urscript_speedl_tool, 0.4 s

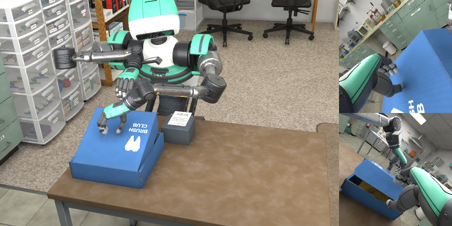R -196 740 1443, -10 88 -46, -20 -47 -86, 50, tips 15 14 125, 21 79 125, 4 80 125, -13 79 121, -28 81 110. L -255 772 1265, -21 98 0, 98 21 -3, 30, tips 16 -24 124, 21 -69 125, 4 -69 125, -12 -70 121, -28 -72 109. Base. Camera 926, -3 49 87, 100 5 0

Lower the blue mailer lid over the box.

speedl(in_tool([0.029, -0.041, 0.042, 0.02, 0.00, -0.02]), a=5) # right
rq_move(121) # right
set_thumb([0.000, 0.000, 0.000]) # right
set_index([0.000, 0.000, 0.000]) # right
set_middle([0.000, 0.000, 0.000]) # right
set_ring([0.000, 0.000, 0.000]) # right
set_little([0.000, 0.000, 0.000]) # right
speedl(in_tool([0.000, 0.000, 0.000, 0.00, 0.00, 0.00]), a=5) # left
rq_move(171) # left
set_thumb([0.000, 0.000, 0.000]) # left
set_index([0.000, 0.000, 0.000]) # left
set_middle([0.000, 0.000, 0.000]) # left
set_ring([0.000, 0.000, 0.000]) # left
set_little([0.000, 0.000, 0.000]) # left
set_base([0.000, 0.000, 0.000])
